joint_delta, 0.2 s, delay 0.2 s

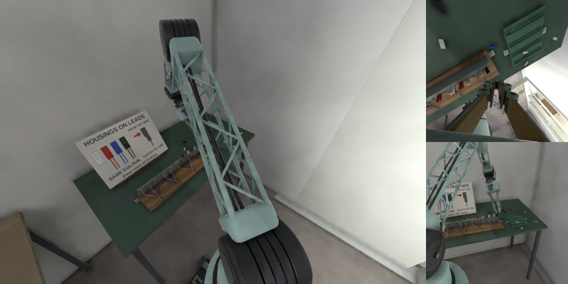R joints 29 58 79 -22 76 19, 639 -475 134, -61 -8 -79, -45 -79 42, 10. Torso joints 181. Camera 35 145 820, 49 -58 -65, -76 -64 0

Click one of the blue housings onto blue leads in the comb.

R483520452542553242490
